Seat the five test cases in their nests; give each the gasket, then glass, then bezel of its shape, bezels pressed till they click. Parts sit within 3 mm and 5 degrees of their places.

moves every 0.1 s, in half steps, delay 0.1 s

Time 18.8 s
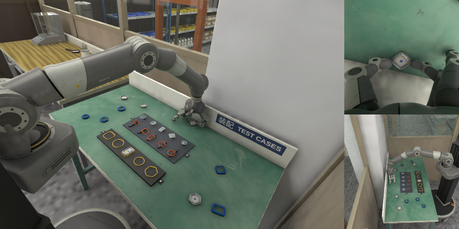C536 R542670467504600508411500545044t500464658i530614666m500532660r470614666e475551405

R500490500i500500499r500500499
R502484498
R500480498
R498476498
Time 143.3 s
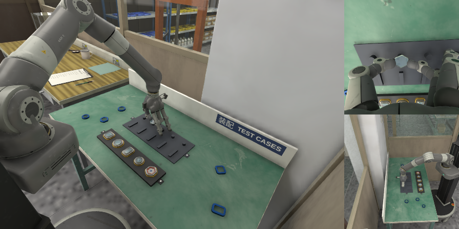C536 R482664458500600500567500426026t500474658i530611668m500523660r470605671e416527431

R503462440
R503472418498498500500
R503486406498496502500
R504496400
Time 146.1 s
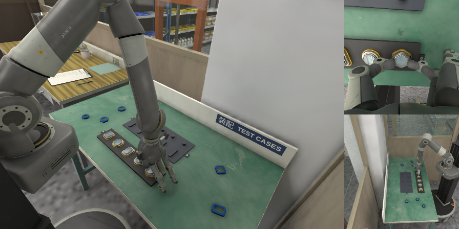C536 R487665375500600500574500433028t500473658i530611668m500524660r470603672e454505394

hold
Ri500501499m500502500r500501499
Ri500507495r500511493
Rt500497500i500510492m500503499r500516489
R500494500t500491503i500510492m500509503r500517489
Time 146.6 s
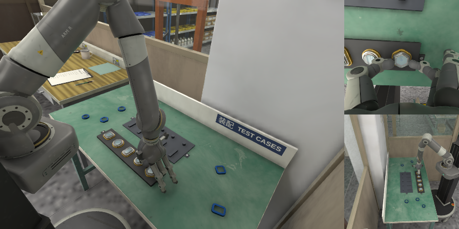C536 R487665375500600500574500433034t500470657i530612667m500527660r470605671e454505394

R502484498t500491504r500512491
R511472492r500507494
R526466485500496500500t500497501i500505496m500503501
R548468473500492500500i500505496r500503497
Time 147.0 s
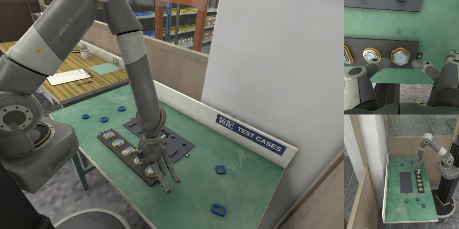C536 R488662374500600500574500433050t500463661i530619662m500535663r470621661e452503393

R565476464500490500500i500505496r500503497
R577488455500490500500r500503497
R583498452500488500500t500499500
R583500452500488500500r500503497
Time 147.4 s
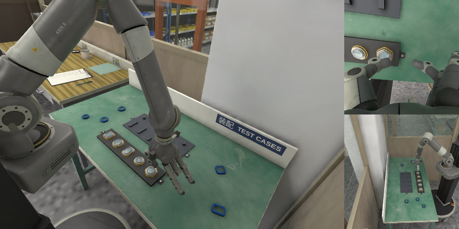C536 R503657365500600500580500440052t500462661i530624658m500537663r470617663e458505389

R583500452500488500500
R583500452500488500500e545534480
R583500452500488498500e543536478
R583500452500488498500r500506495
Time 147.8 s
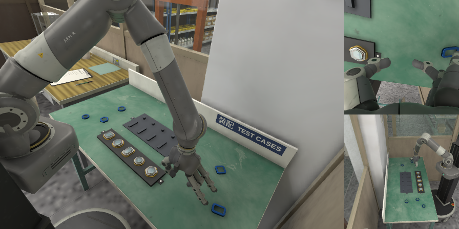C536 R520657356499600500585501447053t500461661i530625657m500537663r470616665e466510385

R583500452500488498500
R583502452500488498500
R581506453500488498500r500505496
R573516456500488498500r500505496
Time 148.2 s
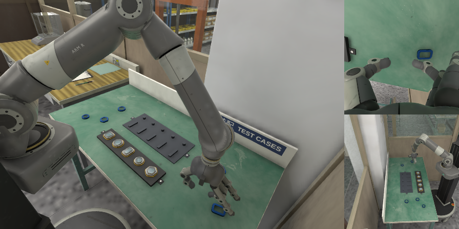C536 R538657346499600500589500455053t500461661i530625657m500537663r470618663e476519379

R563526464500490498500r500505496
R544532476502494498500r500504496
R526532487r500503497
R509520494500498498500
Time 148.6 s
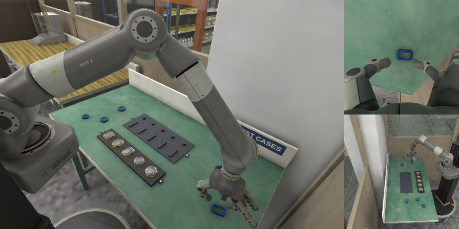C536 R552662338499600500593501462053t500461661i530625657m500537663r470622659e485529371

R502506500
hold
hold
R500506500
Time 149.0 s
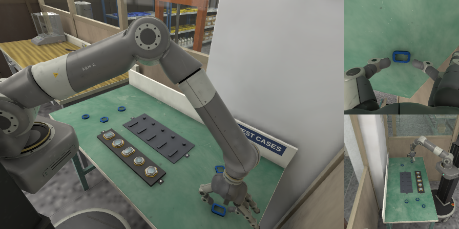C536 R554665337500600500593500463053t500461661i530625657m500537663r470624657e486532370

R500514500
R498520498
R500522500
R500518502
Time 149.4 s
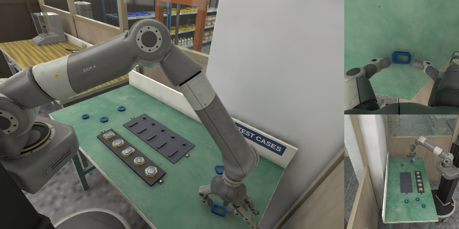C536 R554668337500600500593500463053t500461661i530625657m500537663r470624657e487533370

R500512500t500505497m500496497
R500508500m500495497
R500504500
Rt500503499m500497499
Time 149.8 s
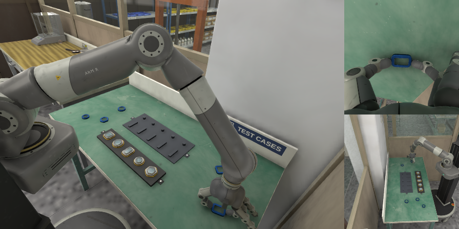C536 R554671337500600500593500463046t500464659i530625657m500533661r470624657e488536370

Rt500498502m500498499
Rt500498502i500496503m500496498r500495504
Ri500494505r500493506
Rt500501500i500493506m500496499r500493506
Ri500492506r500493506
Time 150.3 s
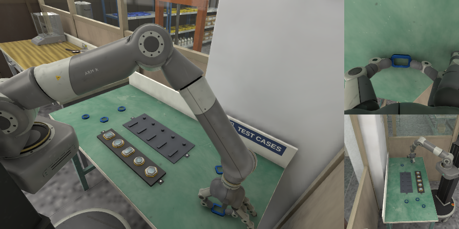C536 R554671337500600500593500463044t500463659i530621660m500530659r470621660e488536370

Rt500502499i500493505m500498500r500493505
Rr500495503
R500500500i500496503
R498490500r500497502
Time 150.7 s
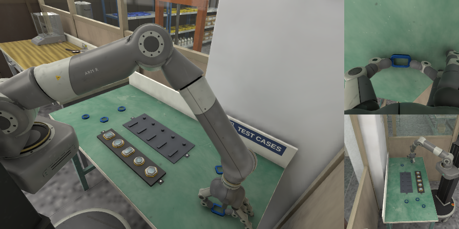C536 R554671337500600500593500463044t500463659i530614666m500530660r470614666e488535370

R496474501m500497499
R487454508500496500500t500501499
R473444519500490502500
R451448533500484502500
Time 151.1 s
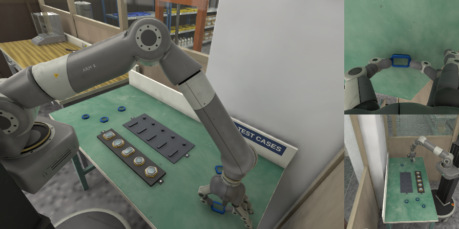C536 R553665338501600500593499464043t500464659i530611668m500530660r470611667e486531371

R435462544500476500500
R423480555500472500500e454442529
R417494558500470502500
R415500558498470502500
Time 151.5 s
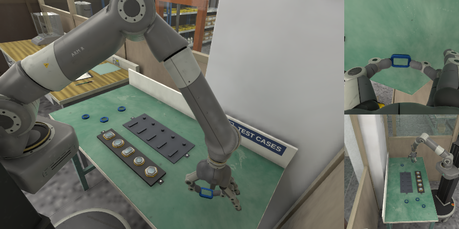C536 R537657349501600500599499483043t500463659i530611668m500530660r470611668e474514376

R415500558500470502500
R415498558500470502500
R417500558500470502500
R417500558500470502500
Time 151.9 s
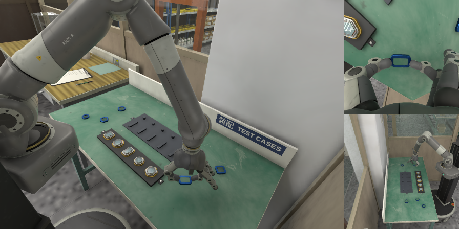C536 R517657362501600500600499507043t500463659i530611668m500530660r470611668e464504379

R415500556500470502500
R415500558500470502500
R417500558500470500500
R417500558500470500500
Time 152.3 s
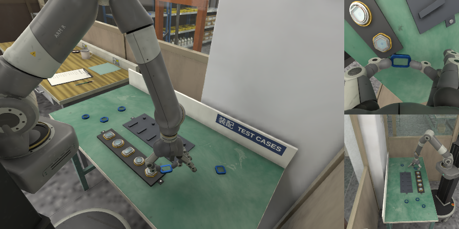C536 R501657373500600500596500528043t500463659i530611668m500530660r470611668e457499381

R415500558500470502500
R415500558500470502500
R415500558500470502500
R415500558500470502500
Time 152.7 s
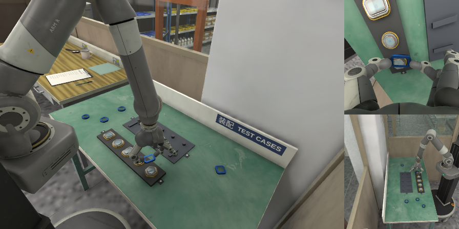C536 R482657386500600500587500549043t500463659i530611668m500530660r470611668e448494384

R417504556500470500500
R426510552500472500500
R437514544500478502500
R455518531500484502500
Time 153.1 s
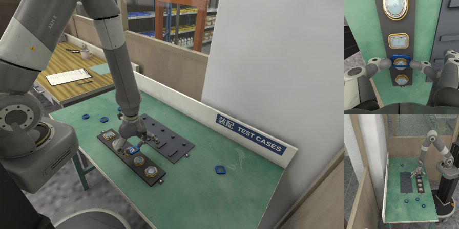C536 R464658398501600500573500568043t500463659i530611668m500530660r470611668e440493390

R475518519500490500500
R487510508
hold
R500500500502500502500
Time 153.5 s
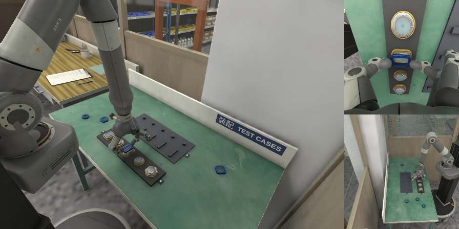C536 R456661403500600499567500574043t500463659i530611668m500530660r470611668e439495394

hold
hold
R502506502t500502499m500496498
R504512501t500504499i500498501m500493497r500498502
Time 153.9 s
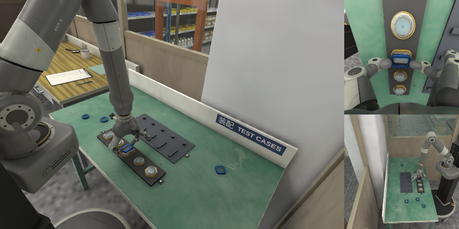C536 R456661403500600500567500574043t500463659i530611668m500530660r470611668e440495393

R504516499t500506498i500495503m500490496r500493504
R502516500i500493504r500492505
R500510500i500492505
R500508500i500492504r500493503
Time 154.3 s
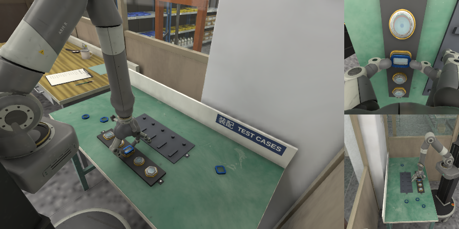C536 R457665403500600500567500574043t500463659i530605671m500530659r470604672e445498394

R500510500i500493503r500495503
R500514500i500495502r500495502
R500518500i500496502r500495502
R500522500
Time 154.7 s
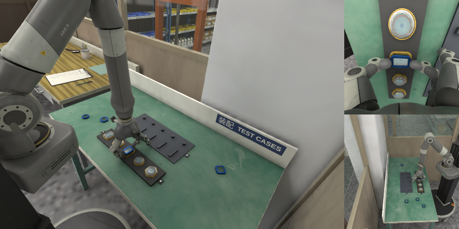C536 R457666403500600500567500574044t500463657i530597675m500530658r470598675e446499395

R500524500
R500524500
R500524502
R500522502
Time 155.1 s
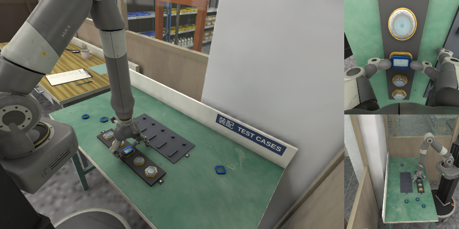C536 R457667403500600500567500574045t500463655i530595676m500531656r470595676e447500395

R500512500
R500502500t500505501m500492501
R500498500t500502500m500497500
R500496500t500499500m500501499
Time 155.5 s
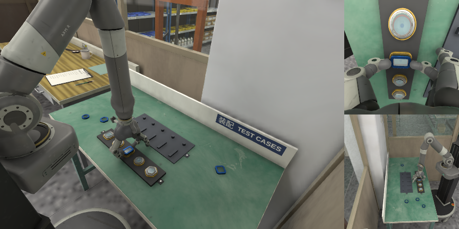C536 R457666403500600500567500574044t500463657i530595676m500530658r470595676e446499394

R500496500t500498501m500502500
hold
R500498500t500499501i500510495m500503503r500510495
Rt500500501i500517491m500503503r500517491
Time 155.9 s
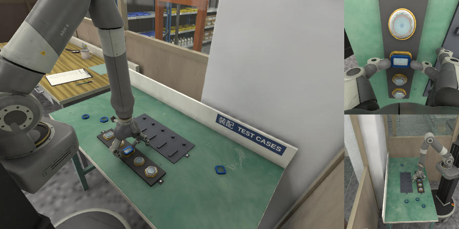C536 R457665403500600500567500574047t500462658i530595676m500532658r470595676e445499394

Rt500500502i500517490m500504504r500517491
Ri500516489r500516489
Ri500513490r500514489
R500494500t500500501i500511491r500511491
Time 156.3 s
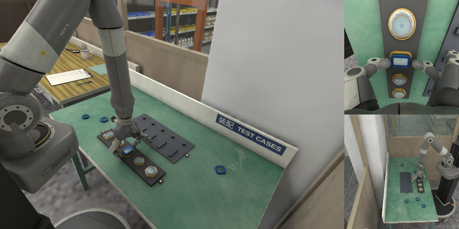C536 R457665403500600500567500574051t500461659i530615665m500536662r470615665e445498394

R498484502
R495472515498502498500i500504497r500504497
R490466532498504500500t500501500
R481470560500508500500
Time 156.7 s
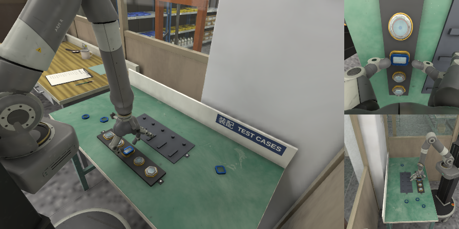C536 R456660406500600500568500573051t500462660i530625657m500536662r470625657e436494396

R478478581500512500500
R473488594500512500500
R468496601500514500500
R468500601500514500500
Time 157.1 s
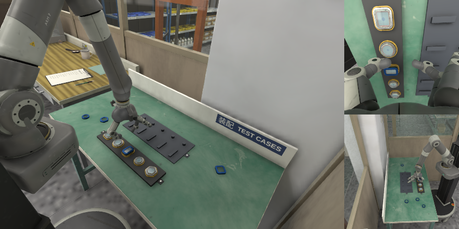C536 R451657424500600500574500567051t500462660i530625657m500536662r470625657e423495403

R470500603500514500500
R470500603500514500500
R468500603500514500500
R470500603502514498500
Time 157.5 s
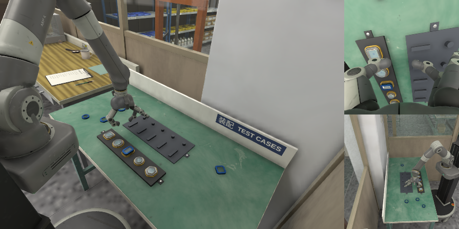C536 R443657447499600499582501558051t500462660i530625657m500536662r470625657e408501414

R470502603502514500500
R470502601502514500500
R470500603502514500500
R468502603502514500500
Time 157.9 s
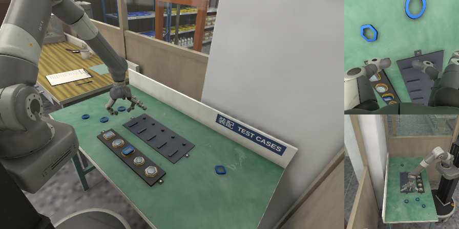C536 R437657470500600499588500548051t500462660i530625657m500536662r470625657e397510422

R468506601502514500500
R474516590502512500500
R478526577502510500500
R483534554502508500500
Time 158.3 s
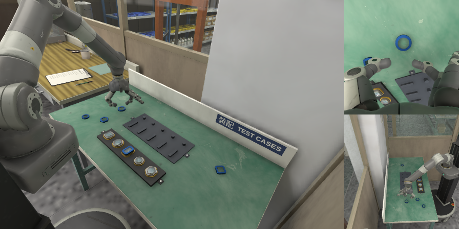C536 R430659491500600499592500539051t500462660i530625657m500536662r470625657e390522429

R492534532
R498520513
R500506502
hold
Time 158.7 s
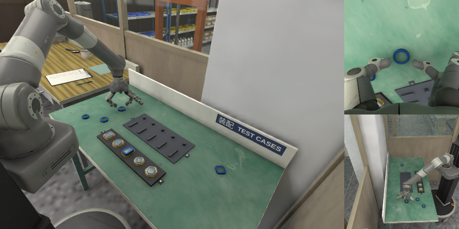C536 R428665497500600500593500536051t500462660i530625657m500536662r470625657e389531434

hold
R500506500
R500514500
R500520500
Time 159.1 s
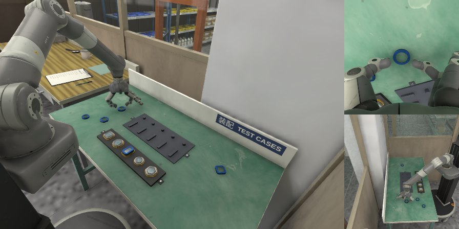C536 R428666497500600500593500536051t500462660i530625657m500536662r470625657e390531434

R500522500
R502518500
R502512500t500504498m500496498
R500508500t500505498m500495498
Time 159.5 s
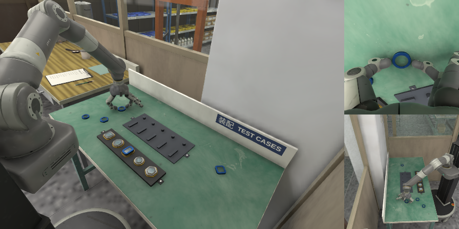C536 R428670497500600500593500536051t500462660i530625657m500536662r470625657e390534435

hold
Rm500497499
R502500500m500494499
hold
Rt500504499m500499499
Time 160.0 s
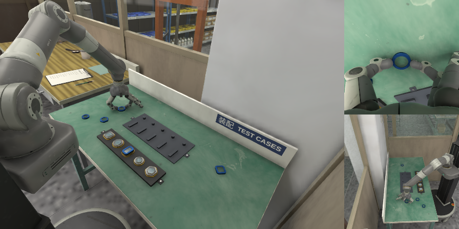C536 R428671497500600500593500536041t500466658i530625657m500531660r470625657e390534435

Rt500506499i500498502m500498499r500495504
Ri500495504r500493506
Rt500504499i500494505r500493506
Ri500495504r500492506
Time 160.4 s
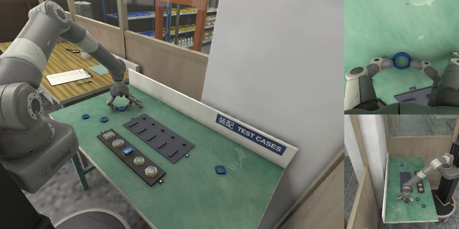C536 R428671497500600500593500536041t500468659i530623659m500531660r470621660e390534435

R500500500i500494504
R500488500i500494504r500495504
R499474496i500494504r500496503
R501456484500502500500
